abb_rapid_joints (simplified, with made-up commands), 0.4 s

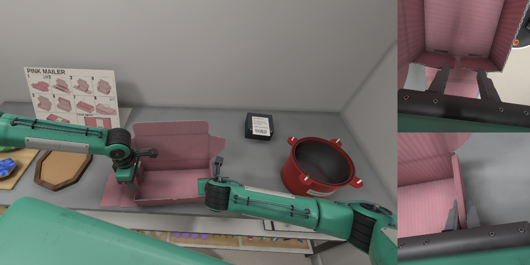R joints 48 16 -95 106 9 -78 79, 478 70 832, 59 19 -78, 32 -95 1, 9. L joints 79 70 -116 126 68 -65 -12, 374 336 878, -6 -1 -100, -95 -29 6, 49. Torso joints 735. Base. Head 16 49. Camera 127 22 1523, 63 18 -76, 27 -96 0
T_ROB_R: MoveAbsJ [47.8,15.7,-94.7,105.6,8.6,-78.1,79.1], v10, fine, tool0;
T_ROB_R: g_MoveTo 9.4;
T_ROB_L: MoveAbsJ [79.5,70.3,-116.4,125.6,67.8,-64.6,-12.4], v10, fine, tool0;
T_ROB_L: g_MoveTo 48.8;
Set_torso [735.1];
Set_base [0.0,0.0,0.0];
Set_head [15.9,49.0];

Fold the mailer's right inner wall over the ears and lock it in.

T_ROB_R: MoveAbsJ [46.6,14.7,-95.4,102.4,7.2,-77.4,79.4], v40, fine, tool0;
T_ROB_R: g_MoveTo 7.2;
T_ROB_L: MoveAbsJ [79.3,70.1,-116.4,125.0,68.3,-64.3,-12.9], v10, fine, tool0;
Set_torso [733.6];
Set_base [0.1,0.0,0.0];
